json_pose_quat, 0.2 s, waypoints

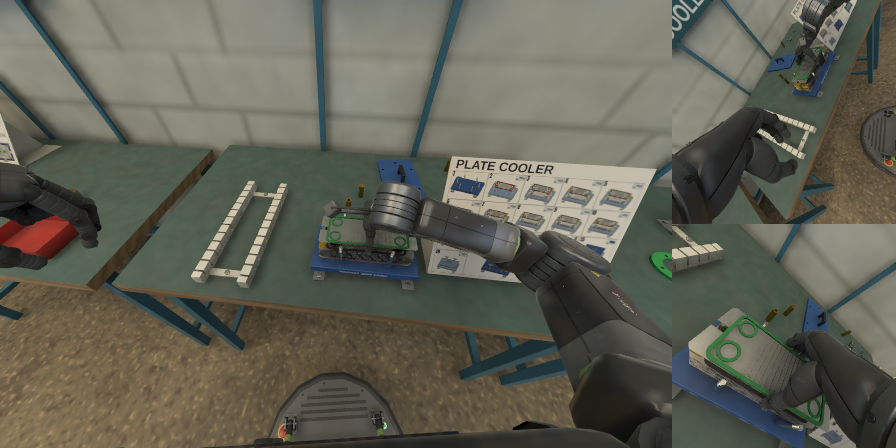R 447 -106 99, 2 -1 -100, 99 -11 2, 83, tips 19 -1 126, 22 99 124, 3 95 125, -15 96 122, -28 99 105. L 268 331 312, 0 0 -100, -69 72 0, 34, tips 15 -22 124, 24 -71 125, 6 -71 125, -10 -40 66, -22 -39 60. Base. Head -3 46. Camera 88 -2 539, 67 -3 -74, -5 -100 0
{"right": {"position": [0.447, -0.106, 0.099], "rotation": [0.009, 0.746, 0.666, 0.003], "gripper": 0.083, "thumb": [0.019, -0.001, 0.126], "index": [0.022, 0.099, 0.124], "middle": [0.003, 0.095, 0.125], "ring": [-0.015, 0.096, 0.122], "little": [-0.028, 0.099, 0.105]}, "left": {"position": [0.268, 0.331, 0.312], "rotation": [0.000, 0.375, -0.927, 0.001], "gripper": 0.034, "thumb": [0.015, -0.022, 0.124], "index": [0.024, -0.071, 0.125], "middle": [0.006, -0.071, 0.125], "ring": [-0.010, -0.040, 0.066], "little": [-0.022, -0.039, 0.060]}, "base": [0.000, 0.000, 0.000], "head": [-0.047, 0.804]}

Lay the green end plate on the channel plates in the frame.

{"right": {"position": [0.447, -0.106, 0.090], "rotation": [0.009, 0.746, 0.666, 0.005], "gripper": 0.068, "thumb": [0.017, 0.017, 0.127], "index": [0.022, 0.093, 0.126], "middle": [0.003, 0.089, 0.125], "ring": [-0.014, 0.091, 0.123], "little": [-0.028, 0.100, 0.105]}, "left": {"little": [-0.021, -0.039, 0.060]}}
